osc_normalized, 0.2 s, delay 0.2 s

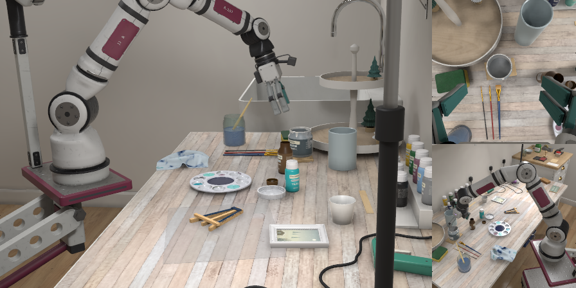R 912 -227 158, 23 -25 -94, -73 -68 0, 120. Camera -220 -1530 532, 54 80 -27, 82 -57 -4

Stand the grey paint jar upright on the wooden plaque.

[-0.008, 0.007, 0.009, 0.000, 0.000, 0.000, -1.00]
